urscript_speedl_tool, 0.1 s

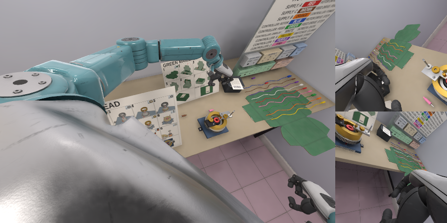R 449 512 -37, 0 100 0, 46 0 89, 16, tips 16 25 107, 17 69 107, 6 43 74. L 264 429 427, 1 100 2, -99 2 -12, 24, tips 17 -20 107, 16 -74 108, 6 -43 74. Base. Head 39 58. Camera 674, 0 85 53, 100 0 0

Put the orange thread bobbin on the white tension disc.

speedl(in_tool([0.000, 0.000, 0.000, 0.00, 0.00, 0.00]), a=5) # right
rq_move(213) # right
set_thumb([0.000, 0.000, 0.000]) # right
set_index([0.000, 0.000, 0.000]) # right
set_middle([0.000, 0.000, 0.000]) # right
speedl(in_tool([-0.059, 0.234, 0.007, 0.01, 0.02, 0.70]), a=5) # left
rq_move(192) # left
set_thumb([0.000, 0.000, 0.000]) # left
set_index([0.000, 0.000, 0.000]) # left
set_middle([0.000, 0.000, 0.000]) # left
set_base([0.000, 0.000, 0.00])
set_head([0.00, 0.00])
